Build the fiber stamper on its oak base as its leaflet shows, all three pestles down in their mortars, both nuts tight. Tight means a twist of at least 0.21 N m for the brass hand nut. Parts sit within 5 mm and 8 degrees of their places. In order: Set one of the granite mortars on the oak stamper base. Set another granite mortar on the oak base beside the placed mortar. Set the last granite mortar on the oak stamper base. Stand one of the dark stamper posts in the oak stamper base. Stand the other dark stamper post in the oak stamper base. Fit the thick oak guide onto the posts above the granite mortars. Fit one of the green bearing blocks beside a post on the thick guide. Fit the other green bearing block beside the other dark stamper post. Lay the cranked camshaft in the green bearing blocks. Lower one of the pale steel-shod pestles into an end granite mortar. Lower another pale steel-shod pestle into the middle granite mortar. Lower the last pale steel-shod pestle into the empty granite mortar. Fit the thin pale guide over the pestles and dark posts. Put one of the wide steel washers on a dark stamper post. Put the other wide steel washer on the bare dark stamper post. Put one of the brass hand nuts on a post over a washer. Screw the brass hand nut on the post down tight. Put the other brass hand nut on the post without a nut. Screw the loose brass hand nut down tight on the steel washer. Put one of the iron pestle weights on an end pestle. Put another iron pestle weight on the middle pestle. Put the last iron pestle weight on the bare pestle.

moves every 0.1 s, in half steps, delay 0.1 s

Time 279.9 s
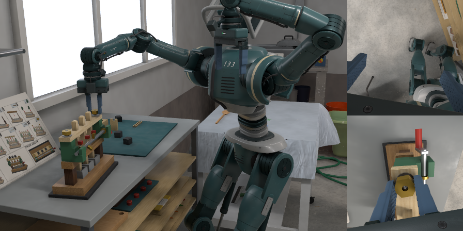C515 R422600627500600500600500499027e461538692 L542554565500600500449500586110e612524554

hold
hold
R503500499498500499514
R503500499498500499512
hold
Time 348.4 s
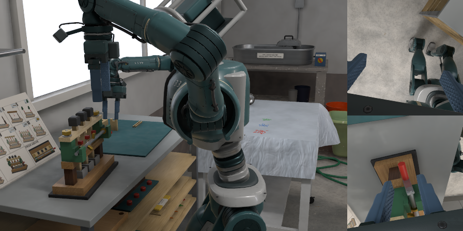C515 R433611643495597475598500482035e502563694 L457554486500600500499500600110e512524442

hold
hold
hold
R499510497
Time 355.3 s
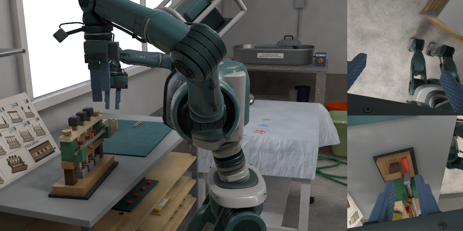C515 R435601646495596474598500482030e504564695 L457554486500600500499500600110e512524442

done
